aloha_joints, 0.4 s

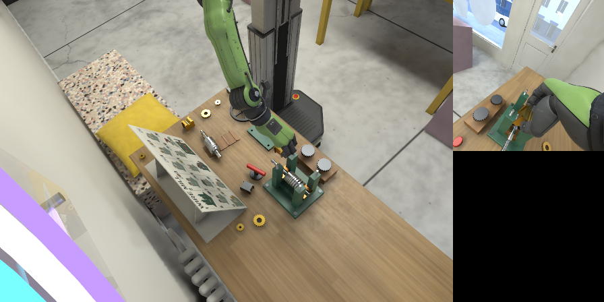R joints -49 108 77 25 107, 472 -526 243, 0 14 -99, 99 13 2, 25, tips 15 27 124, 20 67 125, 4 67 125, -12 67 122. Torso joints 875. Base. Camera 799 -900 1071, -45 24 -86, 63 77 -11
[-0.847, 1.885, 1.342, 0.433, 1.871, 0.26, 0.015, 0.027, 0.124, 0.020, 0.067, 0.125, 0.004, 0.067, 0.125, -0.012, 0.067, 0.122, 0.875, 0.000, 0.000, 0.000]

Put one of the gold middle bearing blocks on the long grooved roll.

[-0.848, 1.886, 1.341, 0.433, 1.872, 0.11, 0.016, 0.049, 0.116, 0.020, 0.053, 0.121, 0.004, 0.061, 0.123, -0.013, 0.064, 0.121, 0.875, 0.098, 0.000, 0.000]
